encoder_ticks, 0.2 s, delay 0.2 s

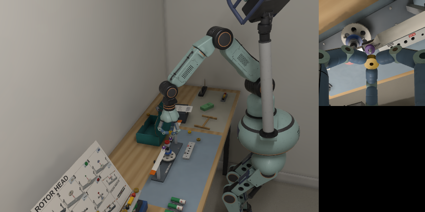R joints -40 28 99 -6 47 -168, 373 332 146, -1 1 -100, -84 -53 0, 16, tips 0 -16 132, 14 8 132, -14 8 132. Torso joints 271. Base. Camera -67 1576 1040, 32 -81 -48, -94 -34 -6
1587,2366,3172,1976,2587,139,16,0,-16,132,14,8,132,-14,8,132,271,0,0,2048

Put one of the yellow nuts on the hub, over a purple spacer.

1588,2375,3170,1975,2580,140,1,0,-12,129,7,4,127,-8,5,128,271,0,0,2048
